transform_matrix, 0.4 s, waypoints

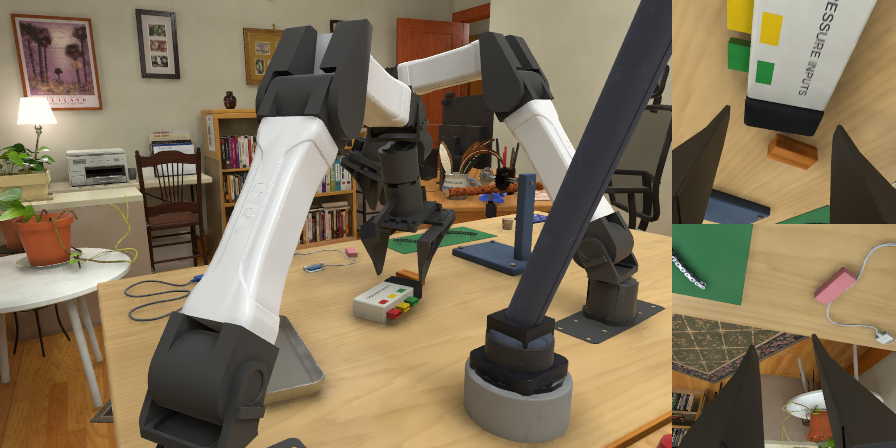R 527 -248 111, 38 7 -92, -36 93 -8, 40. L 291 -101 49, 7 -24 -97, 94 34 -1, 75. Camera -258 380 297, 81 -54 -22, -55 -83 -2
right matrix: -0.854 -0.357 0.379 0.527 -0.360 0.931 0.067 -0.248 -0.376 -0.079 -0.923 0.111; gripper: 0.040
left matrix: -0.331 0.941 0.074 0.291 0.910 0.339 -0.240 -0.101 -0.250 -0.012 -0.968 0.049; gripper: 0.075

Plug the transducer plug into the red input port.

left matrix: -0.329 0.941 0.082 0.293 0.910 0.339 -0.239 -0.105 -0.253 -0.004 -0.967 0.020
